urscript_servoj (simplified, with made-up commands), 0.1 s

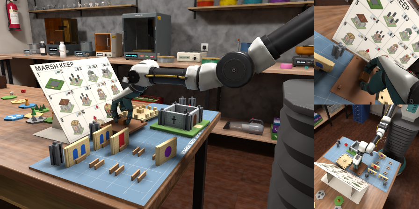R joints 48 -2 43 -6 -52 8, 689 -217 50, 0 0 -100, 100 -8 0, 31, tips 15 24 124, 24 71 125, 7 70 125, -10 40 66, -21 39 60. Torso joints 347. Base. Camera 184 507 357, 43 -86 -27, -90 -44 0
servoj([0.8340, -0.0360, 0.7543, -0.1054, -0.9092, 0.1312])
rq_move(171)
set_thumb([0.015, 0.024, 0.124])
set_index([0.024, 0.071, 0.125])
set_middle([0.007, 0.070, 0.125])
set_ring([-0.010, 0.040, 0.066])
set_little([-0.021, 0.039, 0.060])
set_torso([0.347])
set_base([0.000, 0.000, 0.0000])

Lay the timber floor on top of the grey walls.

rq_move(190)
set_thumb([0.015, 0.027, 0.124])
set_index([0.024, 0.067, 0.125])
set_middle([0.007, 0.065, 0.125])
